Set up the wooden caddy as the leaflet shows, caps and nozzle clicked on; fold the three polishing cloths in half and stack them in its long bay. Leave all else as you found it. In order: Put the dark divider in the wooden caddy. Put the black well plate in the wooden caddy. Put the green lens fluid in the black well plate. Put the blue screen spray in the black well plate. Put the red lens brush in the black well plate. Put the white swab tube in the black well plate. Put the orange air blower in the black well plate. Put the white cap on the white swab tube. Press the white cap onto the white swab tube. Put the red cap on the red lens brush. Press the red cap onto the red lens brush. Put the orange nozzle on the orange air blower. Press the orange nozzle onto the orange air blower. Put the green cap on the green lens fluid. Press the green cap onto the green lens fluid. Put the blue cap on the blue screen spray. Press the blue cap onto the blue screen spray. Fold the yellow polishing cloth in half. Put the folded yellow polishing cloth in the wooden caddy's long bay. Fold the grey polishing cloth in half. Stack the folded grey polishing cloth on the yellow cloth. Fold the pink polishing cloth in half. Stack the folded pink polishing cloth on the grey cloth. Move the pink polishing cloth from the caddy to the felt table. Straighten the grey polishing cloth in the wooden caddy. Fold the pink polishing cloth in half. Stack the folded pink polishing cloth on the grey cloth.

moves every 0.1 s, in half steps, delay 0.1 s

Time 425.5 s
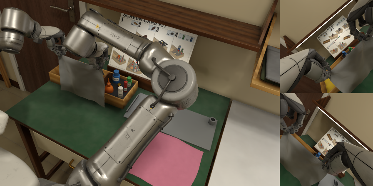C541 R468630441509598518527480594000t518547632i525562634m507560634r489546560e528581357 L425630462509598518445520419000t518454633i526440635m506442634r489454560e326625436

R437490533t500508497 L437486531504498499500t501490496e450516478
R438488535504498499500t500508497 L437486533504498499500t501490496e448512474
R438488535t500508497 L437490533t501490496
R441488532504498501500t500508497 L440488530502498499500t501490496
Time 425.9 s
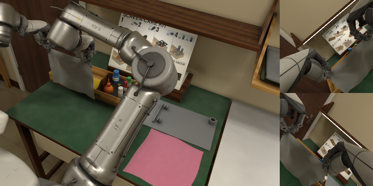C541 R455628449510598520526478594000t518547632i525562634m507560634r489546560e516580366 L412628469509598520446522419000t518454633i526440635m506442634r489454560e315626430

R448490527504498501500t500508497e451496528 L447488525504498499500t501490496
R461492522t500508497 L458492519t501490496
R471492514t500508497 L469492513t501490496
R484496508502500499500t500508497 L482494509502498499500t501490496
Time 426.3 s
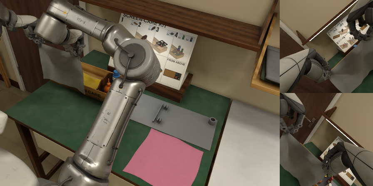C541 R446627455510597521525477594000t518547632i525562634m507560634r489546560e508579370 L403627474510597521446523419000t518454633i526440635m506442634r489454560e309626426

R494498502t500508497 Lt501490496
Rt500508497 Lt501490496
Rt500508497 Lt501490496
Rt500508497 Lt501490496
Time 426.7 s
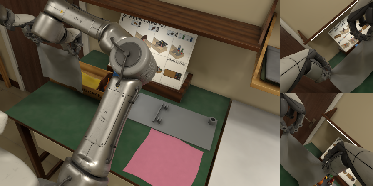C541 R445627456510597522525476594000t518547632i525562634m507560634r489546560e506579371 L401626475510597522447524419000t518454633i526440635m506442634r489454560e307626424

Rt500508497 Lt501490496
Rt500508497 Lt501490496
R503496497t500508497 L502498495t501490496
R505496496t500508497 L504498494t501490496
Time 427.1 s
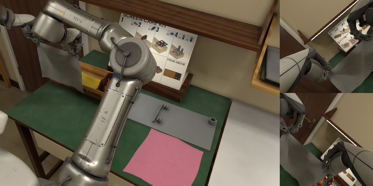C541 R445626456510597522525476594000t518547632i525562634m507560634r489546560e506579371 L401626475510597522447524419000t518454633i526440635m506442634r489454560e307626424

Rt500508497 Lt501490496
Rt500508497 Lt501490496
Rt500508497 Lt501490496
Rt500508497 L502498499t501490496
R505498507t500508497 L505498509t501490496
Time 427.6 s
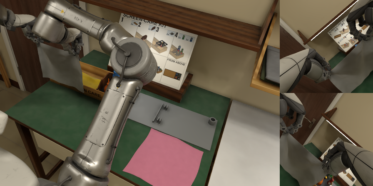C541 R445626456510597522525476594000t518547632i525562634m507560634r489546560e506579371 L402626475510597522447524419000t518454633i526440635m506442634r489454560e307626425

R510498518t500508497 L510498518t501490496
R517500530t500508497 L516498528t501490496
R520500538t500508497 L520498538t501490496
R522498543t500508497 L522496543t501490496
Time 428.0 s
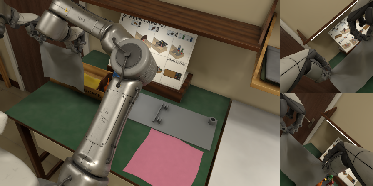C541 R448626462510597521525477594000t518547632i525562634m507560634r489546560e506581373 L405626481510597522447524418000t518454633i526440635m506442634r489454560e312628428

R522498545t500508497 L522496545t501490496
R523498547t500508497 L523498547t501490496
R522498545t500508497 L523498547t501490496
R522500543t500508497 L522500545t501490496
